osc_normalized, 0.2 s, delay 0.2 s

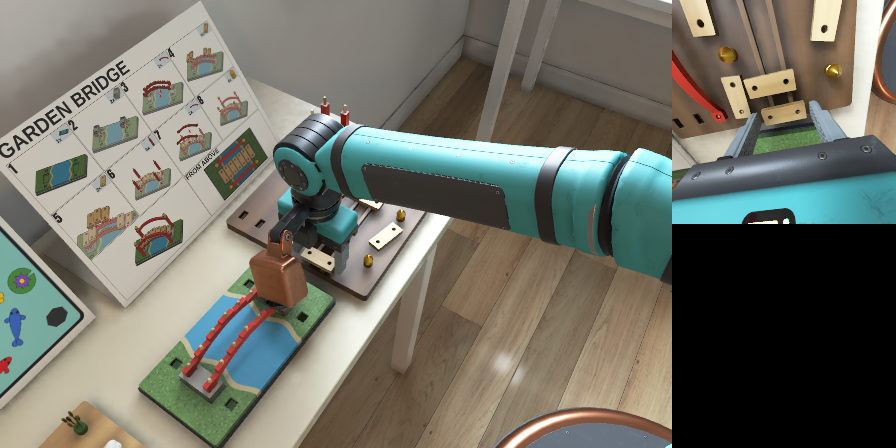R 643 -169 39, 0 -1 -100, -98 21 -1, 68. Camera 427 311 786, 22 -58 -79, -94 -35 -1

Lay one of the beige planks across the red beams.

[-0.002, 0.000, -0.001, 0.000, 0.000, 0.000, 0.16]
